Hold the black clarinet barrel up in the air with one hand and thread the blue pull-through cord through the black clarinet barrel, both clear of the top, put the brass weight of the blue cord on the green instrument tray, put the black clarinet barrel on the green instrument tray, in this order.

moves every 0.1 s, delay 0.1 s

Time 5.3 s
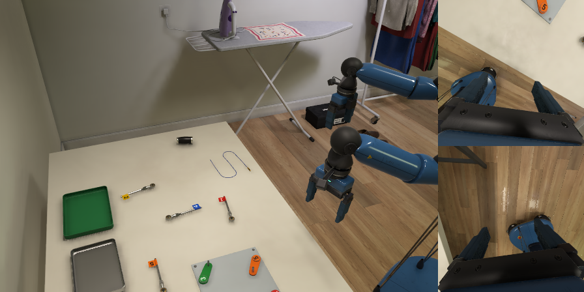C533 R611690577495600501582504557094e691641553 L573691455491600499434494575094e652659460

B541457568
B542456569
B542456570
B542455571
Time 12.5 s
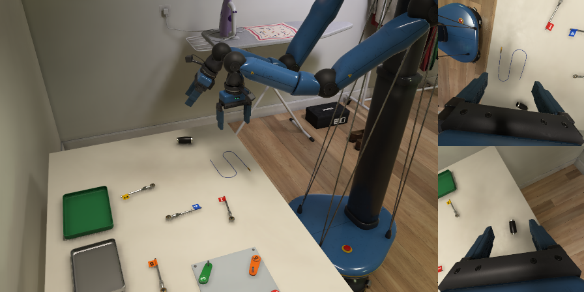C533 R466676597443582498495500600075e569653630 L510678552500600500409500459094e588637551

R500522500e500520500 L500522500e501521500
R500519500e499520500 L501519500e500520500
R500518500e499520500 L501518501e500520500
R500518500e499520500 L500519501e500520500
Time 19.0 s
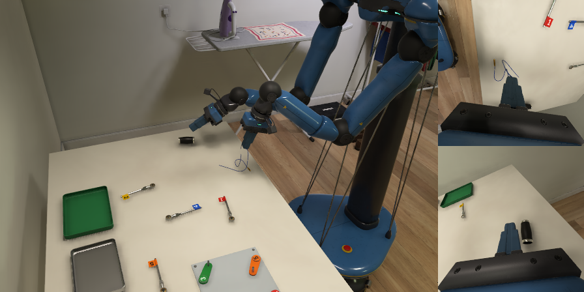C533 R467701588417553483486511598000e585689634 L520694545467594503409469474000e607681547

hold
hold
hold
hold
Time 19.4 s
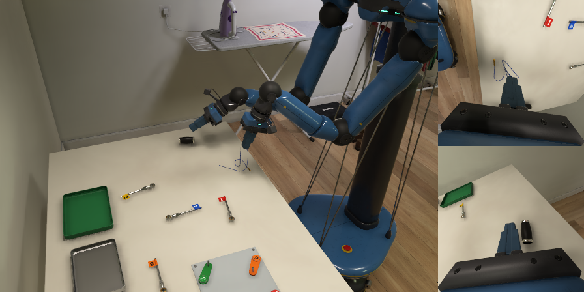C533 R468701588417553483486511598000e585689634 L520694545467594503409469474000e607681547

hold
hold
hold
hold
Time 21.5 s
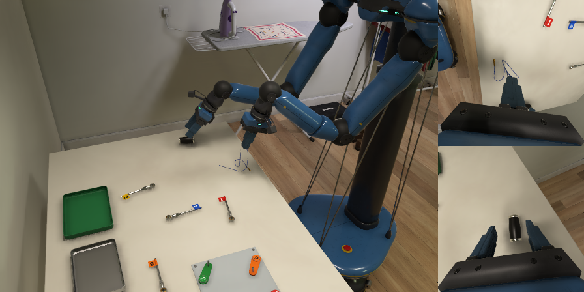C533 R463710594440580494491501600062e570681630 L520694545467594503409469474000e607681547

R494518501
R495517500500500499500
R495516499
R495514499500500500500
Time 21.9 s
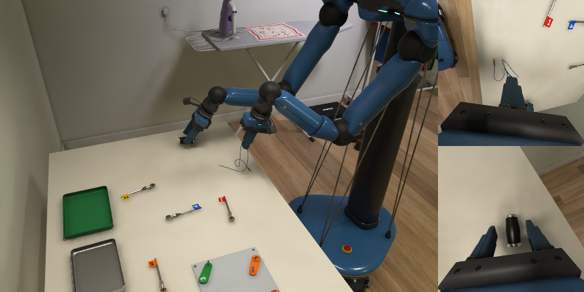C533 R461717594443582495492500600062e567680629 L520694545467594503409469474000e607681547

R498508500
hold
hold
hold
hold
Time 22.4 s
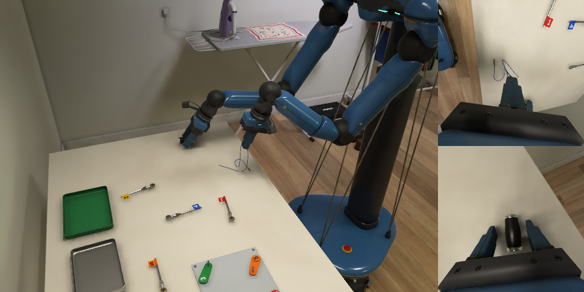C533 R460720594443582495492500600062e567679629 L520694545467594503409469474000e607681547

R500501500500500500460
R501502500500500500460
R501502500500500500460
hold
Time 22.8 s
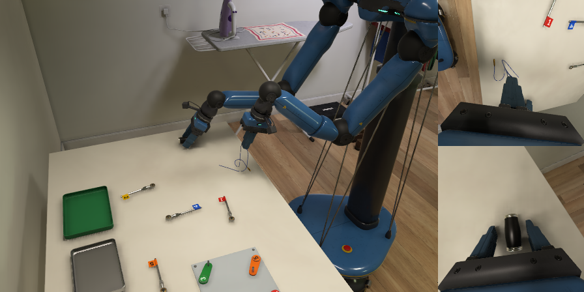C533 R460720594443582495492500600062e567679629 L520694545467594503409469474000e607681547

R500499500500500500460
R500499500500500500460
R500499500500500500469
hold
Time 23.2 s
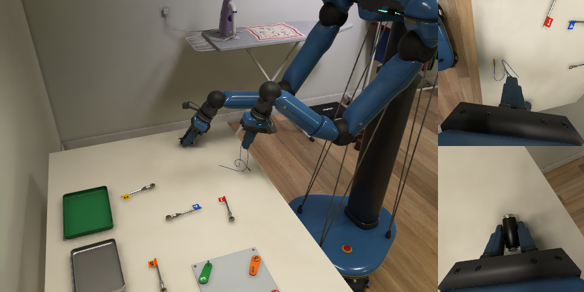C533 R460720594443582495492500600030e567679629 L520694545467594503409469474000e607681547

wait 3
R501491500500500501500 L503495499500501501500
R501481500499500503500 L506489497500501503500
R504475498497500508500 L508485496500502506500
R507474496496499512500 L509485496500504508500
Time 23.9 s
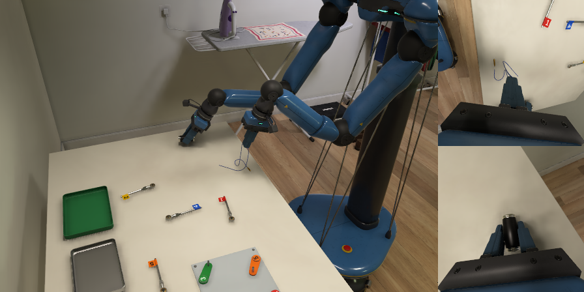C533 R460716594441581495492501600030e568680629 L521692544465594503409467475000e608682547

R511476493495498515500 L508485495500505508500
R514478491494498516500 L507485495500505509500
R516480490494497516500 L506486497500505509500
R517480489494496517500 L506485497500505509500
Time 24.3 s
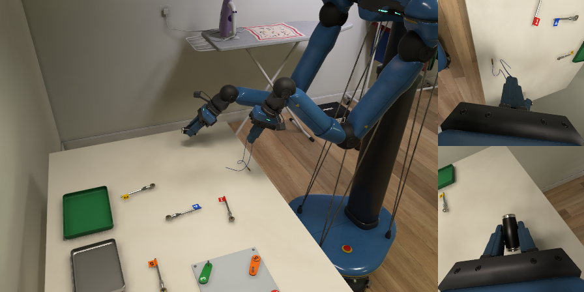C533 R465706591426566488489506599030e578686632 L525686542454588506413455481000e613684545

R519479488493496517500 L505482497500505509500
R521478488493496516500 L503478498500505510500
R522478488493495516500 L501475499500505510500
R522478488493494516500 L500472500500506511500
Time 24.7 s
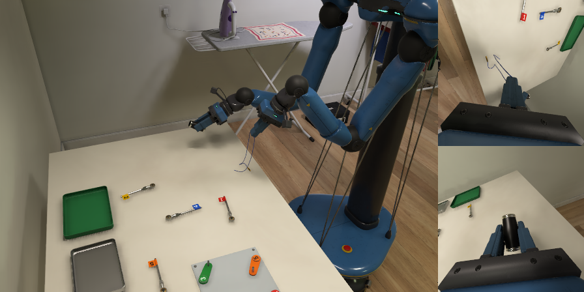C533 R474695585412541476480513597030e595692638 L527676541441580511420442488000e617686543

R522478486493493515500 L499470500500506511500
R522477486493493515500 L499470500500505511500
R523477486493493515500 L499469500500506511500
R524477487493492515500 L499468500500506511500
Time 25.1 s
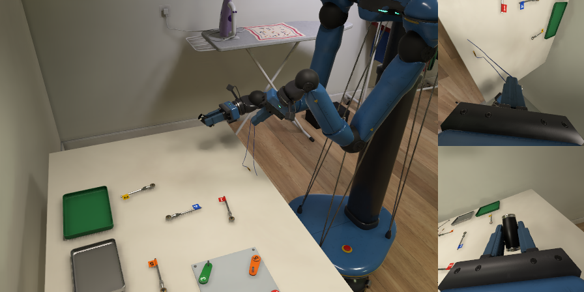C533 R483687580408520465468516593030e602694642 L526665541431570516428430494000e616686542

R525477486492491514500 L499467500500506511500
R525478486492491514500 L499465500500506511500
R526480485493491513500 L499458500500506511500
R527482484494490513500 L499452500501505511500
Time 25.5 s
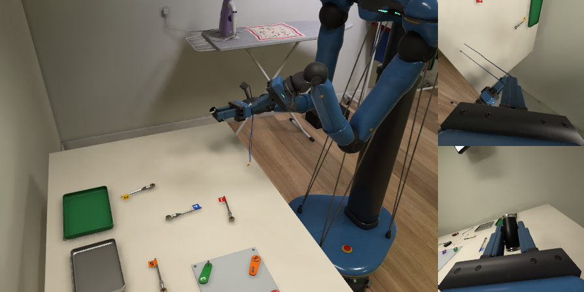C533 R495676573413493452451518585030e611695648 L526648541421556523442418501000e611682537

R526485485494490512500 L499449500501505510500
R525486485494490511500 L499447501500505510500
R525487485494489510500 L499446500500505510500
R525487486494489510500 L499446500500505509500
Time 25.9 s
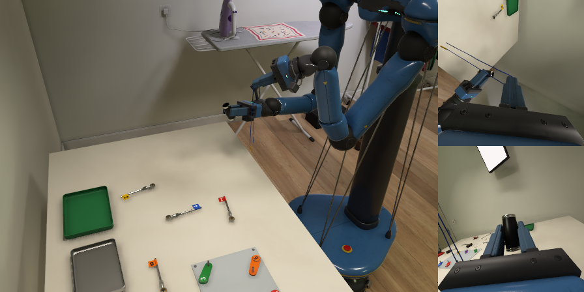C533 R506669567423476442437515577030e614695650 L525628541415545529455411504000e602676533

R526487486494489510500 L500446500500505509500
R526487486494489510500 L500446501500505510500
R525487486495488511500 L499447501500505510500
R525487486495488510500 L499447500500505509500
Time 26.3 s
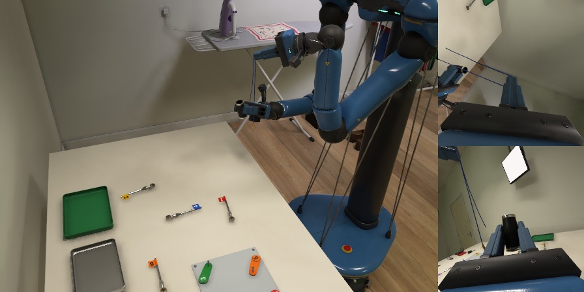C533 R517664561438459433424511564030e615695651 L525604541412532536468406507000e591663526

R524488485495488509500 L500447500500504508500
R520488484495489509500 L500448500500503506500
R511488479496491508500 L500458500501502504500
R503489473498493505500 L500470500
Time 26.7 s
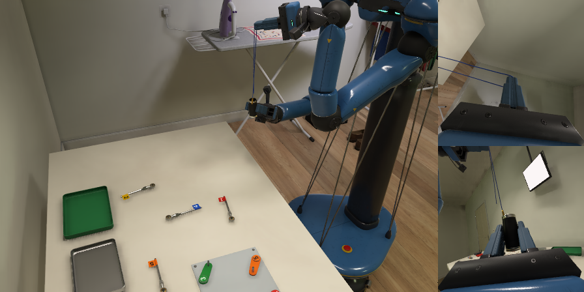C533 R528658553459445427412503547030e611695647 L525578541412522541480402509000e580644518

R497492474499496503500 L500485500
R493495481 L500495500
R495497490
hold
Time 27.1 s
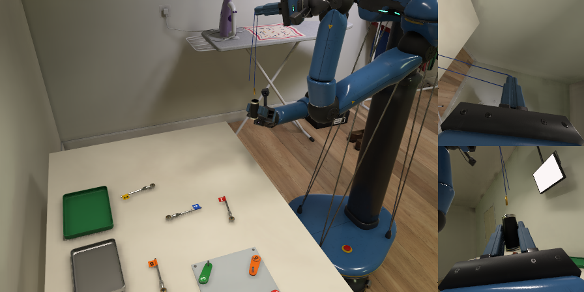C533 R526655543465442426410500543030e605694641 L525572541412521542481402508000e578640517

L501500501
hold
R500500500
hold
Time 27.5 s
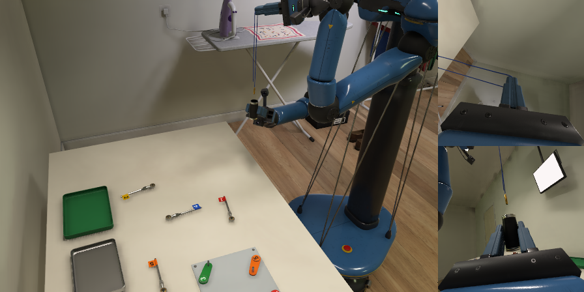C533 R526655543465442426410500543030e605694641 L525572541412521542481402508000e579640517

hold
hold
hold
hold
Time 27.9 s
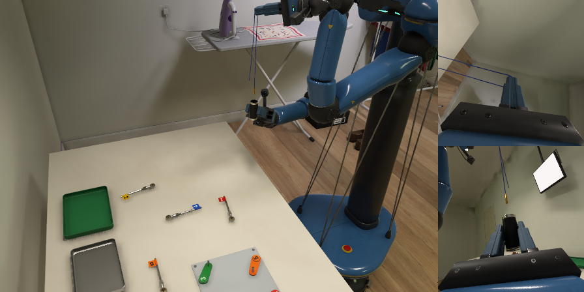C533 R526655543465442426410500543030e605694641 L525573541412521542481402508000e579640517

hold
hold
hold
hold
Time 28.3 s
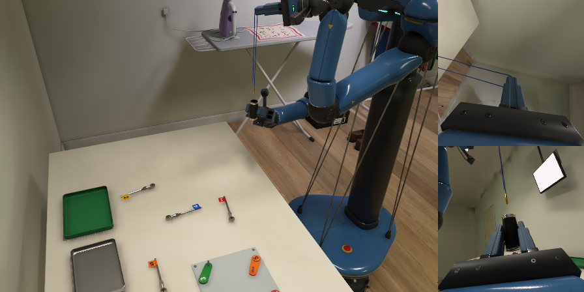C533 R526655543465442426410500543030e605694641 L525573541412521542481402508000e579640517

hold
hold
hold
hold
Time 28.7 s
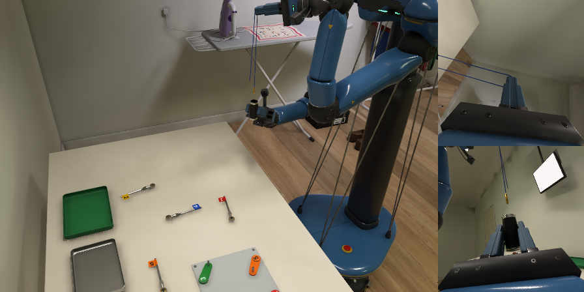C533 R526655543465442426410500543030e605694641 L525572541412521542481402508000e579640517

hold
L500505500
R500499500 L500511500
R499497500 L501516500
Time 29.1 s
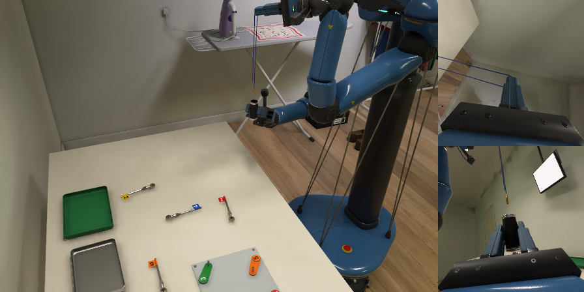C533 R526655543465442426410500543030e605694641 L525574541412521542481402508000e580643518

R499494500 L501522500
R500491500 L500528500
R501489500 L500533501
R501488500 L500537501
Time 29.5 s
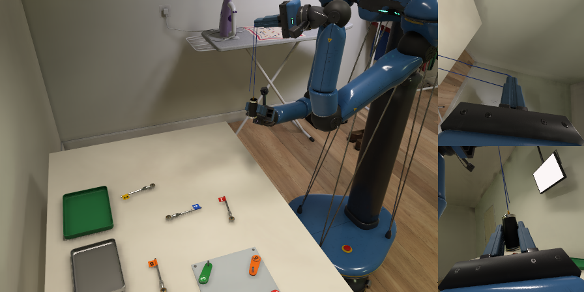C533 R525652543465442426410500543030e604694641 L525583541411520542481402508000e583651519

R500488500 L500540500
R500488500 L501541500
R500487500 L501541500
R500487500 L500540500
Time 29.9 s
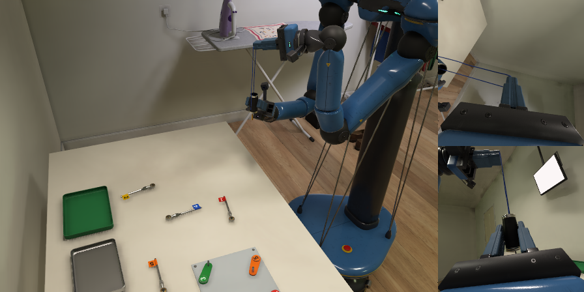C533 R526647543465442426410500543030e604694640 L525601541412520542481402508000e594666524

R501487500 L500540500
R500488500 L500537500
R500489500 L500533500
R500491501 L500526500
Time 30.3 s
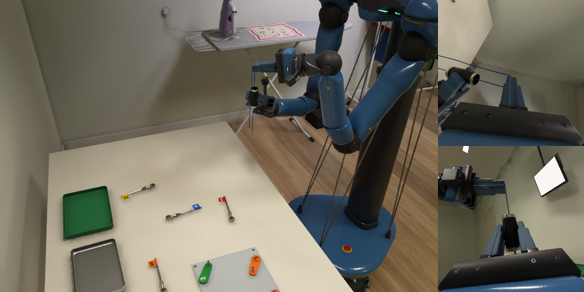C533 R525641543465442426410500543030e603694639 L525620541411520542481402508000e610681531

R500495500 L501518500
R500497500 L501509501
hold
L500500500
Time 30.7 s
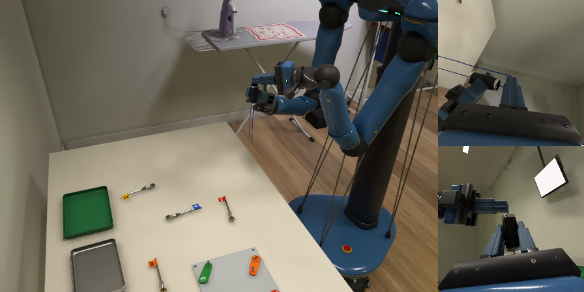C533 R525639543465442426410500543030e603694639 L525627541411520542481402508000e614683533

hold
hold
hold
hold
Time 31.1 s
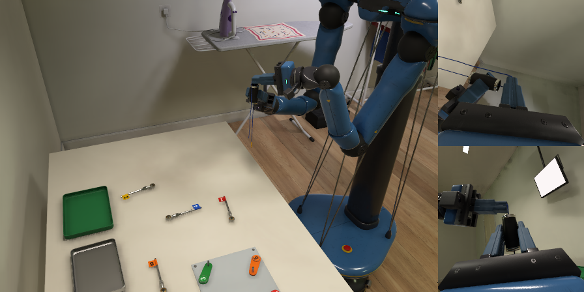C533 R525639543465442426410500543030e603694639 L525627541412520542481402508000e614683533

hold
hold
hold
hold
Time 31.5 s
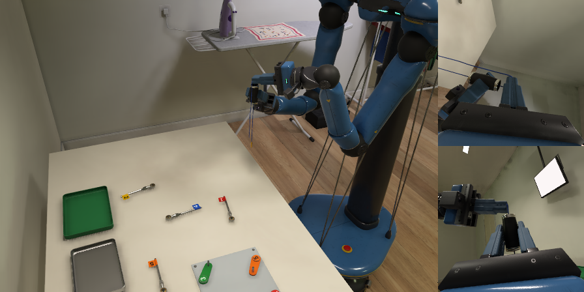C533 R525639543465442426410500543030e603694639 L525627541412521542481402508000e614683532

hold
hold
hold
hold
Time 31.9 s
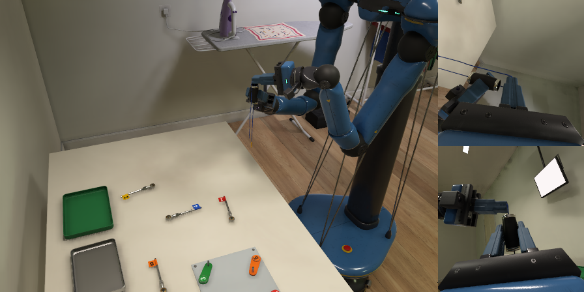C533 R525639543465442426410500543030e603694639 L525627541412521542481402508000e614683532

hold
hold
hold
hold
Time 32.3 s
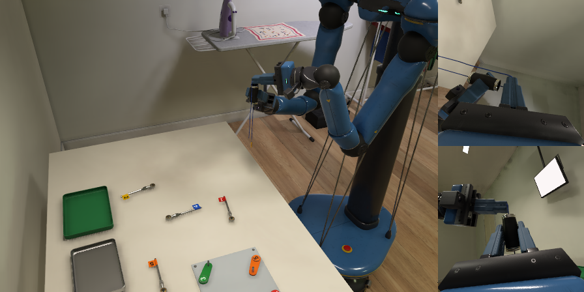C533 R525639543465442426410500543030e603694639 L525627541412521542481402508000e614683532

hold
B501500500
B504501499
B509502499
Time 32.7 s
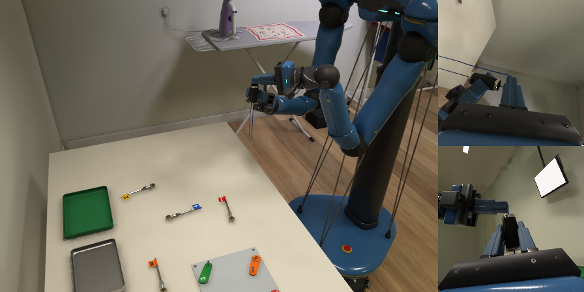C533 R525639543465442426410500543030e602694639 L525627541412520542481402508000e614683532

B513503499
B516504499
R499501499 B519505498
B522506497
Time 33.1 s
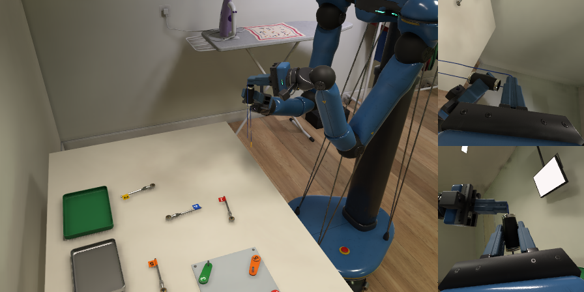C533 R520639540465442426410500543030e597694635 L519627538412521542481402509000e608683528

B525507497
B527507497
B530508497
B533509497
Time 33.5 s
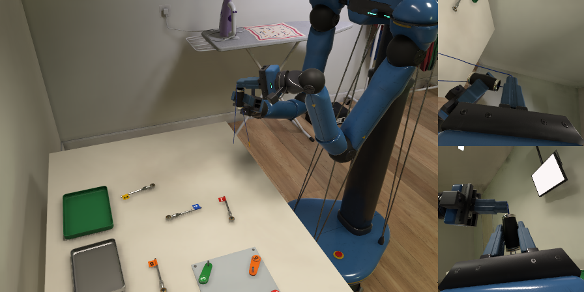C533 R512639535464442427410500544030e590694630 L511626533412520543482402509000e600683523

B535509496
B536509496
B537509496
B538510496
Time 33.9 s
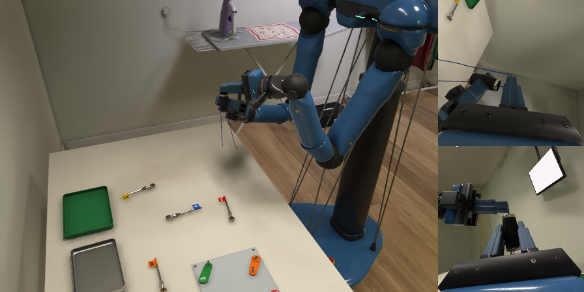C533 R498639527463442427411500545030e578694621 L497627525413521544481402509000e587683514

B539510496
B540510495
B539510495
B538510496
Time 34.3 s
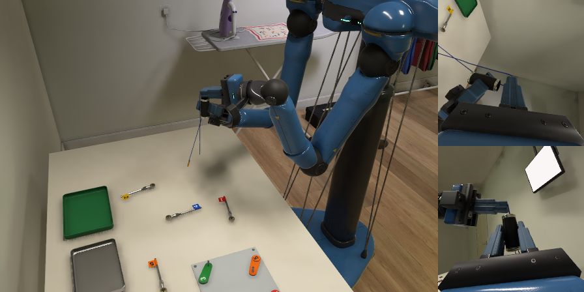C533 R481639517462442427411500546030e560694609 L480627515413520545482402509000e567683502

B537510496
B537510496
B535509496
B533508497
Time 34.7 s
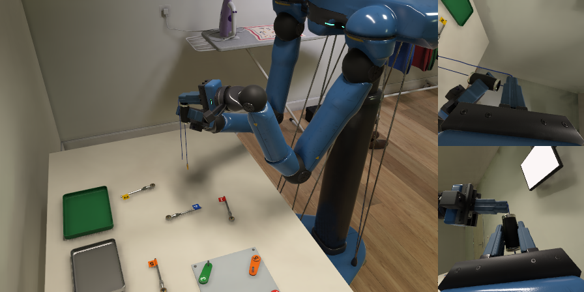C533 R466639509461442428412500547030e547694600 L466627507414520546482402509000e553683493

B531508497
B528507497
B525506497
B523506497
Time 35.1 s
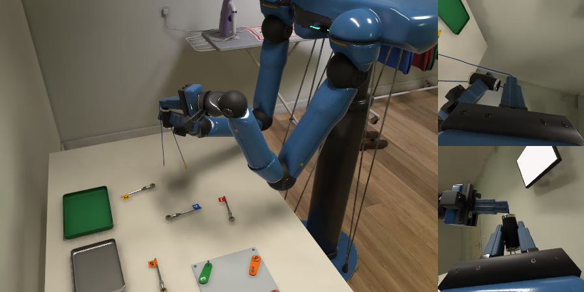C533 R454640502461443428412500548030e536694593 L453627500414521547482402509000e541683486

B520506498
B516504498
B512503499
B509502499
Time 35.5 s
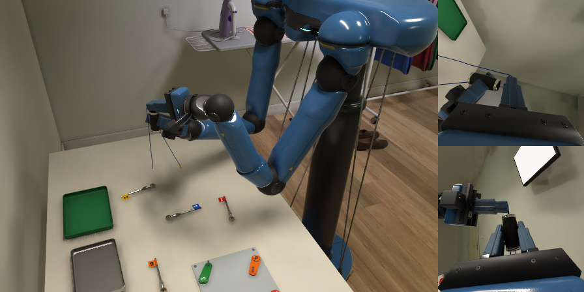C533 R447640498460443429413500549030e530694589 L446627496415521548482402510000e534683482

B505502499
hold
hold
hold
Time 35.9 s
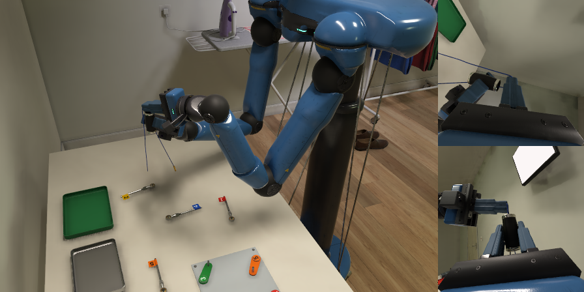C533 R445640497460442429413500549030e529694588 L444627496415521548482402510000e533683481

hold
hold
hold
hold
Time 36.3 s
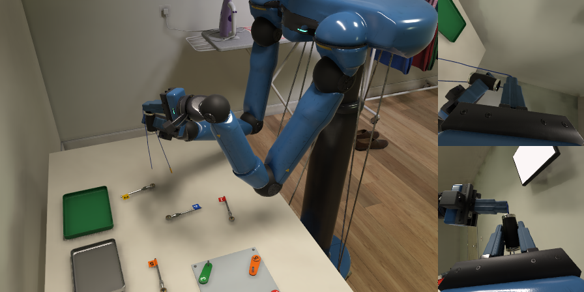C533 R445639498460442429413500549030e529694588 L445627496415521548482402510000e533683481

hold
hold
hold
hold
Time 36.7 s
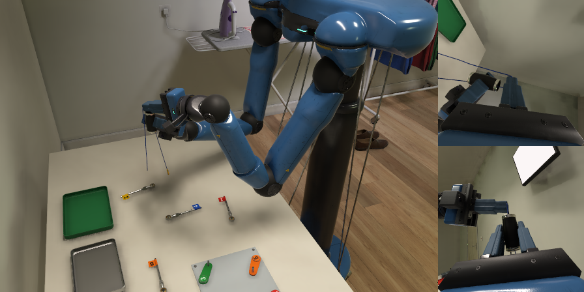C533 R445639497460442429413500549030e529694588 L445627496415520548482402510000e533683481

hold
hold
hold
hold
